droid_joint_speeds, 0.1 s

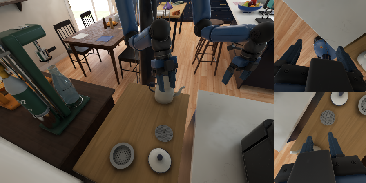R joints -12 15 107 -2 -96 2, 586 -121 216, 42 5 -90, 15 -99 2, 42. L joints 4 24 85 0 -110 -4, 573 249 157, 0 0 -100, 0 -100 0, 94. Torso joints 840. Base. Camera 943 -310 582, -70 11 -70, 22 97 -7

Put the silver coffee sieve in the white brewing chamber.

[0.28, 0.08, -0.76, 0.25, 0.75, -0.29, 0.55, 0.00, 0.00, 0.00, 0.00, 0.00, 0.00, 0.00, 0.000, 0.000, 0.000, 0.00]
